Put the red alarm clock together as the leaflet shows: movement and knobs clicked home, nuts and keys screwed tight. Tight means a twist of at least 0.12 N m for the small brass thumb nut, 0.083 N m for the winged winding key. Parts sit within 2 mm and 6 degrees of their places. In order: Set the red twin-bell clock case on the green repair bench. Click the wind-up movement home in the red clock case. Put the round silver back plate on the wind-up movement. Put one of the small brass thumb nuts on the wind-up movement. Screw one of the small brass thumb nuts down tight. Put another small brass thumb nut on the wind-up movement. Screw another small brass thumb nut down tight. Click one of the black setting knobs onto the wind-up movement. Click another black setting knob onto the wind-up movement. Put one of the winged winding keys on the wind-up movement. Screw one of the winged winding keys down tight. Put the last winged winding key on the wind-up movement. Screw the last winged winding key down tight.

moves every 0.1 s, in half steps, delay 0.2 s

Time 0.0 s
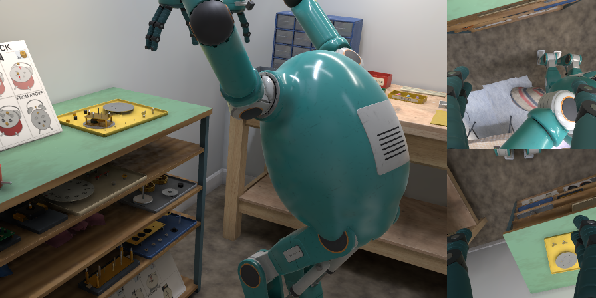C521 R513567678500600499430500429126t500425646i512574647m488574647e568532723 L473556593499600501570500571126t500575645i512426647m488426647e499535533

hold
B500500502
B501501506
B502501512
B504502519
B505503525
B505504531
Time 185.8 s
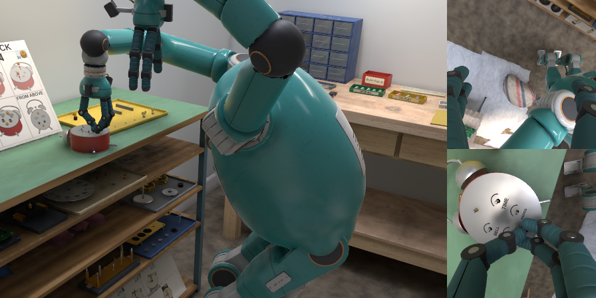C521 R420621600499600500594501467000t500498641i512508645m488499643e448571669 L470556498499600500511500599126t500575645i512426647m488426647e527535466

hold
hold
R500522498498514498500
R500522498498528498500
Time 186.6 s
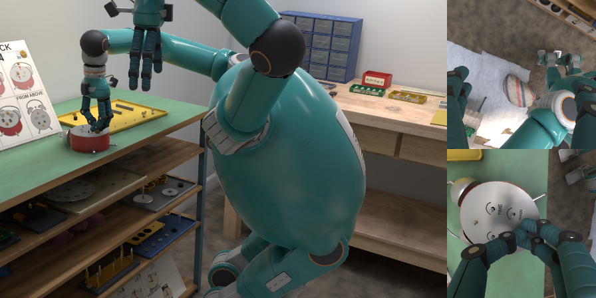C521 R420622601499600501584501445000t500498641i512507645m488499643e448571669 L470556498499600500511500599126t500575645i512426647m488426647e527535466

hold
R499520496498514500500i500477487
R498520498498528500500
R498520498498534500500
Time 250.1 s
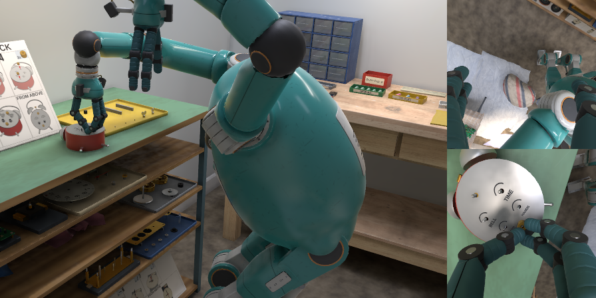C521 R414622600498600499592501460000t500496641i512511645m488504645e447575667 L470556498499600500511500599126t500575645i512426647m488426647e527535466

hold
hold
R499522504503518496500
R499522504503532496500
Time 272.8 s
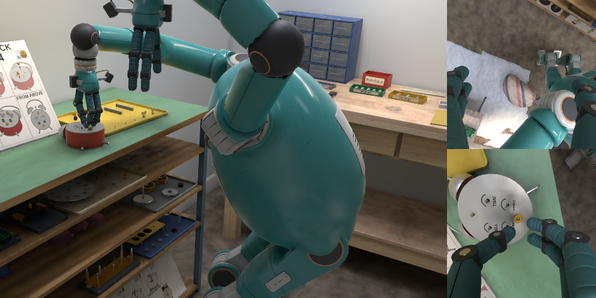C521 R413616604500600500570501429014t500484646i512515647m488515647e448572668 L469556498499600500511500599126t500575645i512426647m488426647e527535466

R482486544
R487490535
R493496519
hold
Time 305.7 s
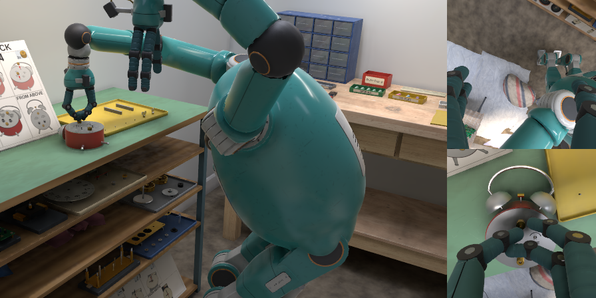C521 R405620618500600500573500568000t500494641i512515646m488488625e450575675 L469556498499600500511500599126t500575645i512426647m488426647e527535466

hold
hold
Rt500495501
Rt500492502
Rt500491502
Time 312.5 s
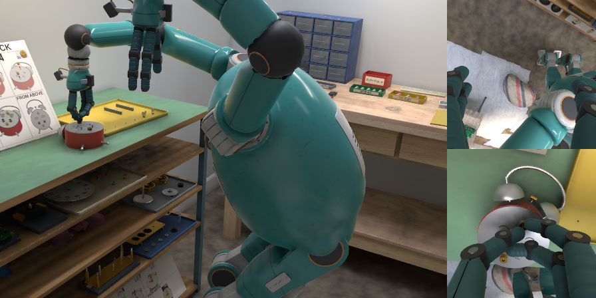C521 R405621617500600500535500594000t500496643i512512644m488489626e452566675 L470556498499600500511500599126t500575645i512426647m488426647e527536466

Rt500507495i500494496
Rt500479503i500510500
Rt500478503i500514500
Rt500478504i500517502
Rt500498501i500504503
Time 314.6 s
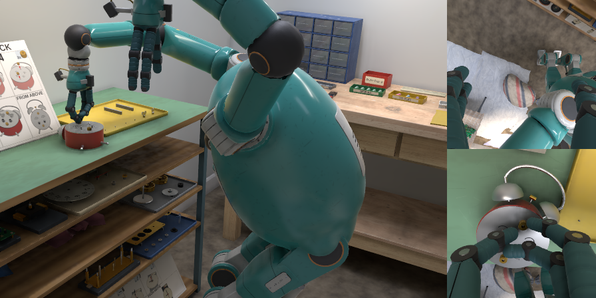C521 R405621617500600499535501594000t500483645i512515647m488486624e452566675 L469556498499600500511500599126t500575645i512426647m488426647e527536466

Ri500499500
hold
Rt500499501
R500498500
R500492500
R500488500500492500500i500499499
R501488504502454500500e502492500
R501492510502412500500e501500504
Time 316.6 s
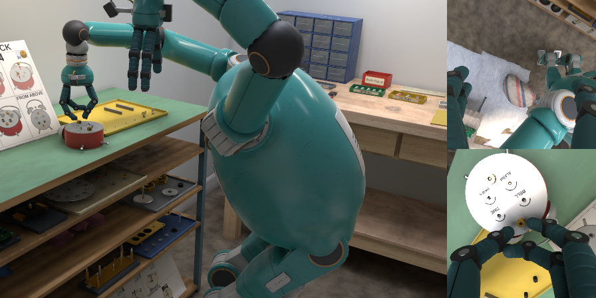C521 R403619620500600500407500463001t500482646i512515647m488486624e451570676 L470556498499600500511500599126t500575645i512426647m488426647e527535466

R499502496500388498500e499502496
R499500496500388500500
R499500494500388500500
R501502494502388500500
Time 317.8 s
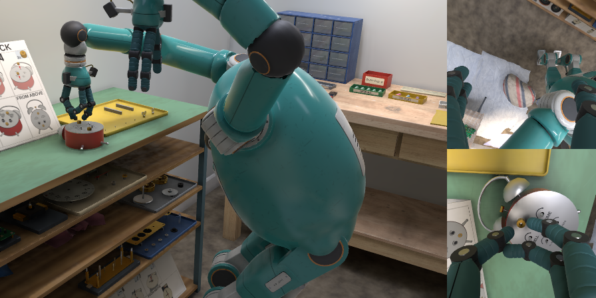C521 R403619617500600500599500484001t500482646i512515647m488486624e449574674 L469556498499600500511500599126t500575645i512426647m488426647e527536466

R506500503500388500500
R505500505500396500500
R504506503500434500500
R500512500
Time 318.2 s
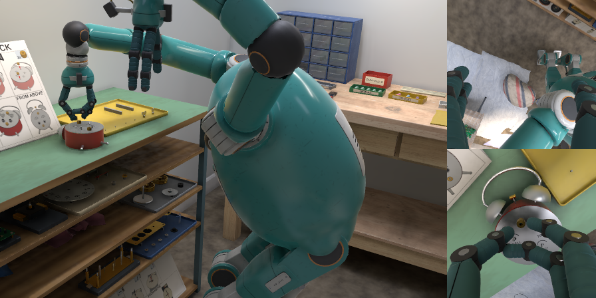C521 R404619617500600500579500561001t500482646i512515647m488486624e449575675 L469556498499600500511500599126t500575645i512426647m488426647e527535466

R498512500500496500500
R500508500
R500504500
R500502500
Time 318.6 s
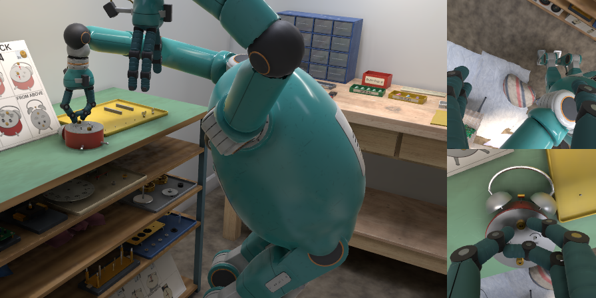C521 R404621617500600500572500569001t500482646i512515647m488486624e449577675 L469556498499600500511500599126t500575645i512426647m488426647e527535466

hold
hold
Rt500511499i500491499
Rt500525489i500480490
Rt500524489
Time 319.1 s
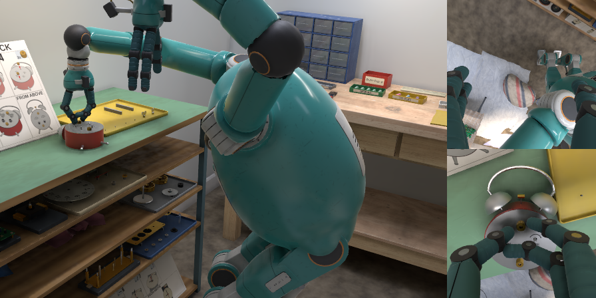C521 R404621617500600500572500569000t500486646i512511647m488487625e449577675 L469556498499600500511500599126t500575645i512426647m488426647e527535466

Ri500479489
Rt500524484i500479487
Rt500528480
hold
hold
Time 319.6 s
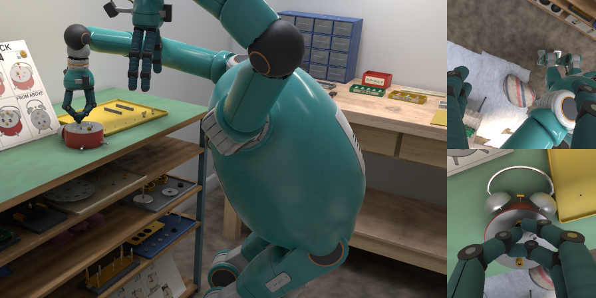C521 R404621617500600500572500569000t500494643i512508644m488489626e449577675 L469556498499600500511500599126t500575645i512426647m488426647e527535466

Rt500527481i500476486
Ri500475486
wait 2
R498508500500512500500
R496512497500528500500e499496496
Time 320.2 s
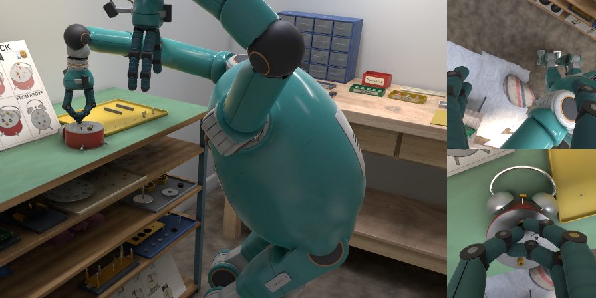C521 R404621617500600500572500569000t500495643i512510645m488489626e449577675 L469556498499600500511500599126t500575645i512426647m488426647e527535466

R494514497500562498500
R492512499500592500500
R492512499498608500500
R492512501498612500500e500498500
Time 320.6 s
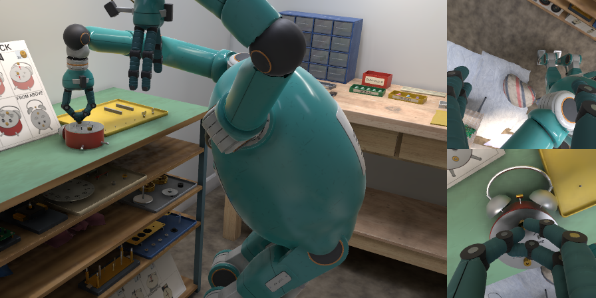C521 R404621617500600501591500542000t500496643i512510645m488489627e449576674 L470556498499600500511500599126t500575645i512426647m488426647e527535466

R492512503498612500500
R494512503500612500500
R494512503500612500500
R495512505500612502500e501496504
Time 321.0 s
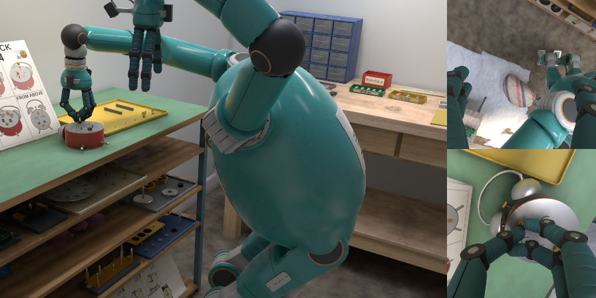C521 R402621617500600500588500453000t500496643i512510645m488489627e449575674 L470556498499600500511500599126t500575645i512426647m488426647e527535466

R497512506500612502500
R497512506500610500500
R499512506500612500500
R501512506500612502500e505500511
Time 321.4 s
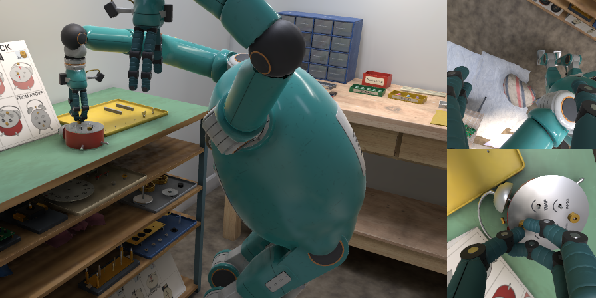C521 R402621619500600501527500404000t500496643i512510645m488489627e450574674 L470556498499600500511500599126t500575645i512426647m488426647e527535466

R501512504500612502500e505494509
R503512504500612500500e503496506
R504512503500612500500e503498506
R504512501500612500500e503498506
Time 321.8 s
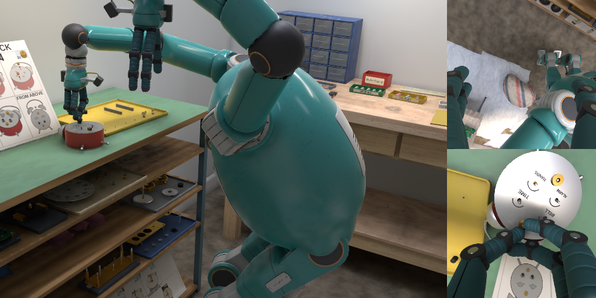C521 R402621620500600500456500410000t500496643i512510645m488489627e450573676 L470556498499600500511500599126t500575645i512426647m488426647e527535466

R504512501500612500500e503498504
R504512499500612500500e502500502
R504512497500612500500e502498502
R504512497500612500500e502498502
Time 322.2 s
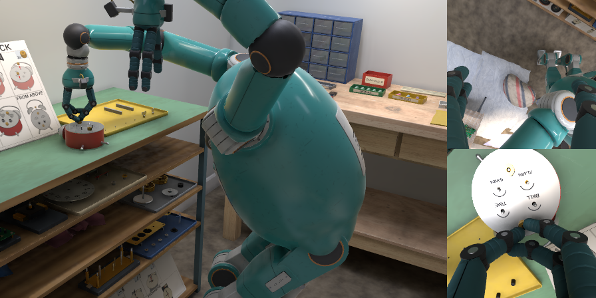C521 R404621620500600500404500471000t500496643i512510645m488489627e451571677 L470556498499600500511500599126t500575645i512426647m488426647e527535466

R505512495500612500500e502494500
R503512494500612500500
R501512492498612500500
R499512492498612500500
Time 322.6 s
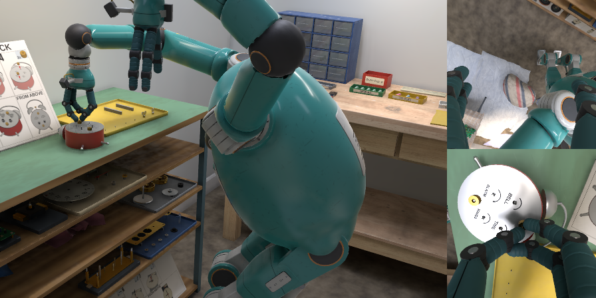C521 R405621619500600501419499559000t500496643i512511645m488489627e452570677 L470556498499600500511500599126t500575645i512426647m488426647e527536466

R499512492500610500500e499492494
R497510492500612500500
R497508492498612500500
R495504493498604500500
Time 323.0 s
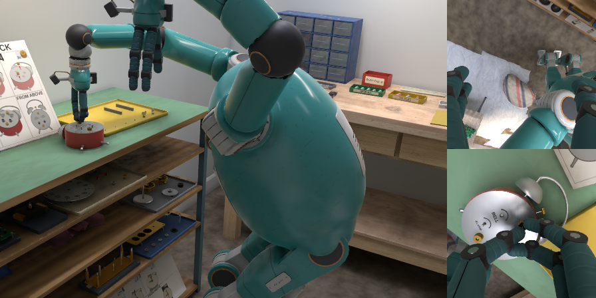C521 R405621618499600501489499599000t500496643i512511645m488490627e452568676 L470556498499600500511500599126t500575645i512426647m488426647e527535466

R497502496498566498500
R498502498500526500500
hold
hold
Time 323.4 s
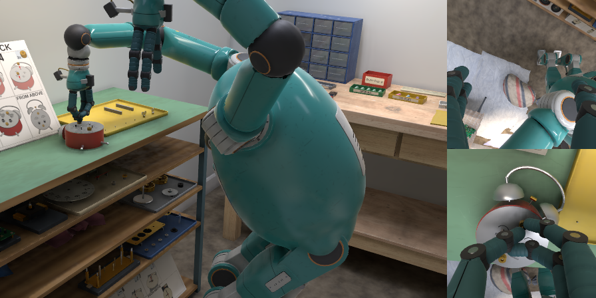C521 R405621617500600501537499593000t500496643i512511645m488490627e451567675 L470556498499600500511500599126t500575645i512426647m488426647e527535466

Rt500507495i500494497
Rt500480503i500510500
Rt500478503i500512499
Rt500480503i500512498
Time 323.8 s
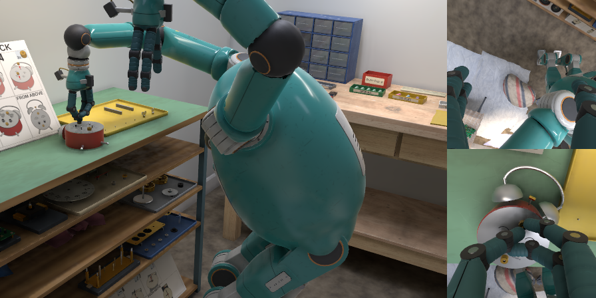C521 R405621617500600501538499593000t500494642i512511644m488489626e451567675 L470556498499600500511500599126t500575645i512426647m488426647e527535466

Rt500496501i500505501
Rt500507500i500497502
Rt500517497i500494503
Rt500510498
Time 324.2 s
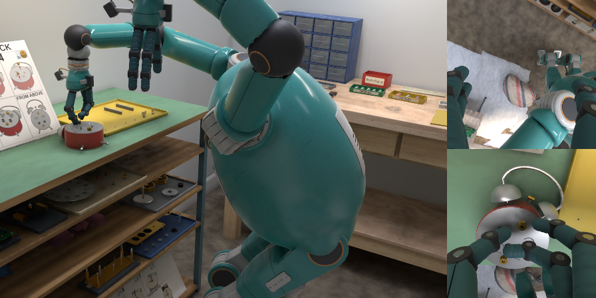C521 R405621617500600501538500593003t500482645i512520645m488486624e451568675 L469556498499600500511500599126t500575645i512426647m488426647e527535466

Rt500503499i500496501
Rt500498501
Rt500496501
Rt500497501
hold
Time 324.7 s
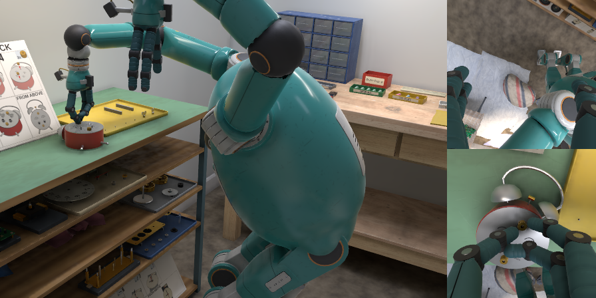C521 R405621617500600501538499593000t500485645i512515646m488486625e451568675 L469556498499600500511500599126t500575645i512426647m488426647e527535466

R500494500
R500486500498492500500
R500486502498454500500e504492503
R501494508500412498500e503496504
R501498508500392498500
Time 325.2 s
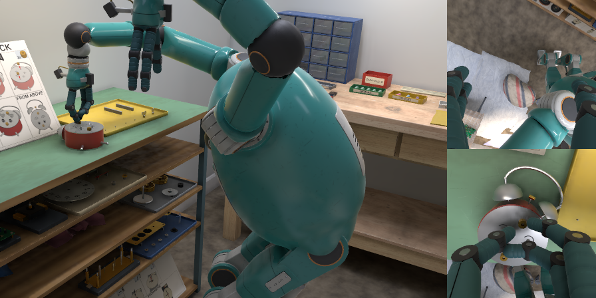C521 R405619618500600500515500599000t500484646i512515646m488486624e452567675 L469556498499600500511500599126t500575645i512426647m488426647e527535466

R499498508500388500500
R497502506500388500500
R495500505500386500500
R496500503500386500500e498508500
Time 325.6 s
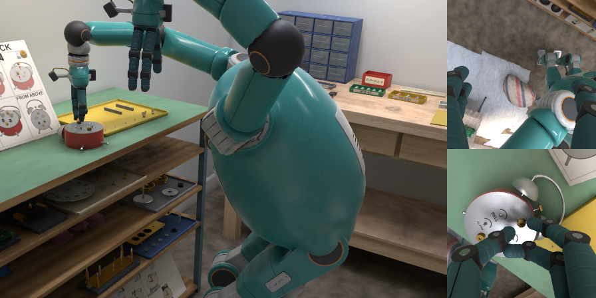C521 R404619619500600500437500578000t500483646i512515646m488486624e451569676 L469556498499600500511500599126t500575645i512426647m488426647e527535466

R496500501500388500500
R494500501500388500500
R494502501500388500500e498506498
R494502499500386500500
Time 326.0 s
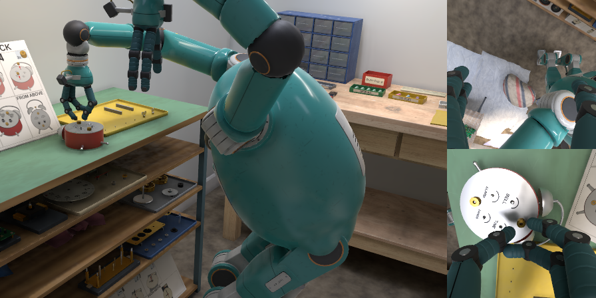C521 R403619620500600500401500516000t500483646i512515646m488486624e451571676 L470556498499600500511500599126t500575645i512426647m488426647e527535466

R494498497500388500500
R495500495500386500500e497504494
R497500496500388500500
R497500496500386500500
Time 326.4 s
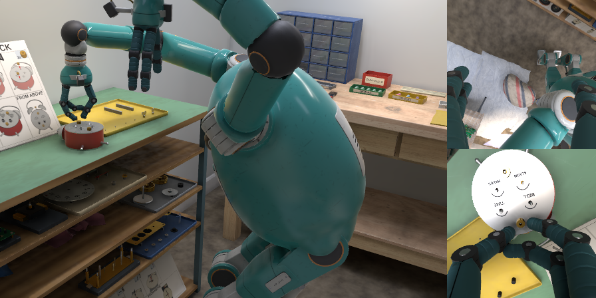C521 R402619619501600500422500437000t500483646i512515646m488486624e450572675 L469556498499600500511500599126t500575645i512426647m488426647e527535466

R499500496500386500500
R499500494500388502500e498500498
R501502494500388500500
R503500494500388500500
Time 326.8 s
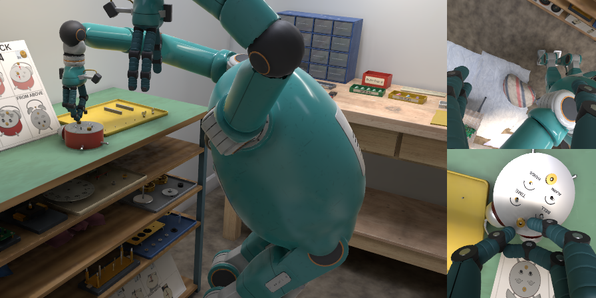C521 R402619618500600500505500400000t500483646i512515646m488486624e449573674 L469556498499600500511500599126t500575645i512426647m488426647e527535466

R503500494500386500500
R503500496500386500500e500504500
R504500497500388500500
R504500497500388502500
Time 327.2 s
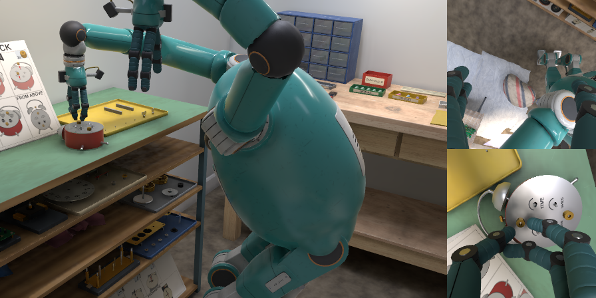C521 R402619617501600500578499437000t500483646i512515646m488486624e449575673 L469556498499600500511500599126t500575645i512426647m488426647e527535466

R506500499500388502500e500502502
R506500501500386500500
R506500501500388500500
R506502503500388500500e501500504
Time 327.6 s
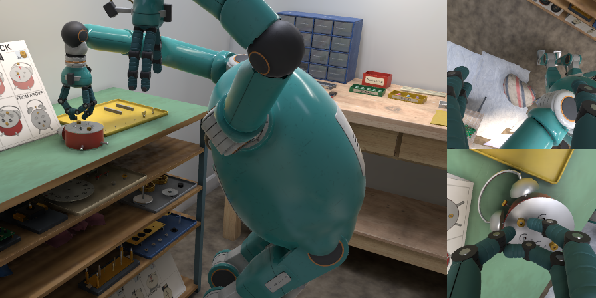C521 R403619617500600499600500506000t500483646i512515646m488486624e449575674 L470556498499600500511500599126t500575645i512426647m488426647e527535466

R504500503500396500500
R502506502500434500500
R502514500500474500500
R500512500
